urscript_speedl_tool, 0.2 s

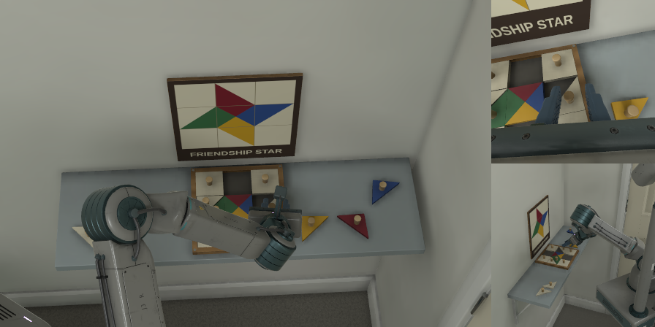R 69 1585 831, 5 64 77, 100 0 -7, 32. Camera 1641, 0 86 51, 100 0 0

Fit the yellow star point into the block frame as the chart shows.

speedl(in_tool([-0.049, 0.151, -0.073, 0.36, 0.00, -0.31]), a=5)
rq_move(180)
